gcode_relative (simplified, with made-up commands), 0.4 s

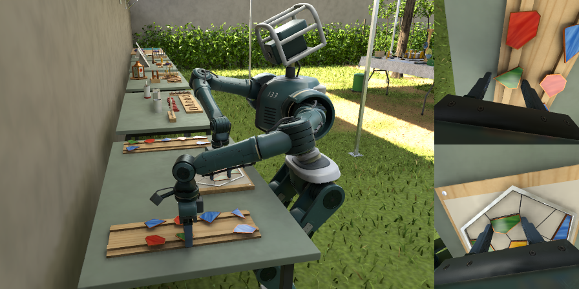R 325 59 831, 0 0 -100, 100 8 0, 60. L 502 424 828, 0 0 -100, -6 -100 0, 64. Base. Camera 591 1256 1400, -20 -92 -34, -98 21 -1

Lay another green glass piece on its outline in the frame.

T1 G91 G1 X0.0 Y0.0 Z0.0 A0.0 B0.0 C0.0 S74.8
T2 G91 G1 X0.0 Y0.0 Z0.0 A0.0 B0.0 C0.0 S46.6
